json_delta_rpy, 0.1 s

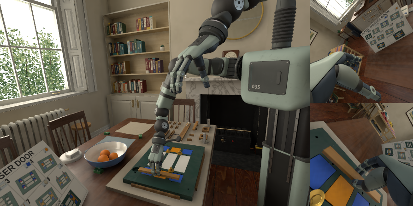R 531 -189 78, -1 0 -100, 76 65 -1, 15, tips 12 26 105, 20 53 105, 5 54 105, -9 36 46. L 554 71 484, 0 0 -100, -100 0 0, 81, tips 13 10 103, 18 -89 104, 3 -89 105, -11 -90 102. Base. Camera 802 386 539, -42 -88 -23, -90 44 -6

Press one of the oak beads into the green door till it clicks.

{"right": {"position": {"x": 0.4, "y": 0.1, "z": -0.8}, "rotation": {"roll": 0.0, "pitch": 0.1, "yaw": -0.4}, "grip": 0.00}}
